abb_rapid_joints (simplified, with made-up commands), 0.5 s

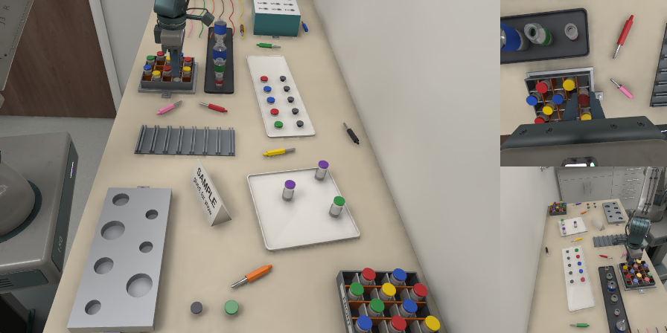R joints -32 32 17 97 -11 52 63, 434 370 63, -1 0 -100, -18 -98 0, 20. Torso joints 477. Camera 404 -495 587, 20 66 -72, 97 -22 7
MoveAbsJ [-32.3,31.9,16.6,97.4,-10.6,52.3,63.2], v10, fine, tool0;
g_MoveTo 20.3;
Set_torso [477.5];

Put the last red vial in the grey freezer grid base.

MoveAbsJ [-32.5,33.2,16.2,98.3,-11.0,50.1,63.4], v40, fine, tool0;
g_MoveTo 16.4;
